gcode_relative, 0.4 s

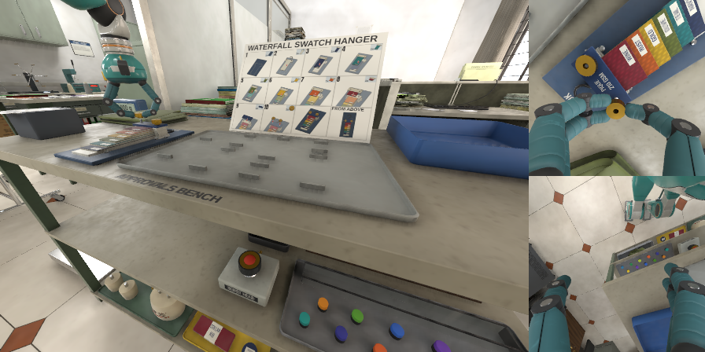R 286 -240 256, 0 -1 -100, 0 100 -1, 126, tips 0 -75 146, 12 74 147, -12 74 147. L 311 665 58, 0 0 -100, -95 31 -1, 16, tips 0 18 128, 12 -15 130, -12 -15 130. Base. Camera 161 61 137, 66 60 -45, 67 -74 0

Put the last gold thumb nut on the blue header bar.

T2 G91 G1 X-0.9 Y-1.5 Z-6.9 A0.0 B0.0 C0.0 S0.7
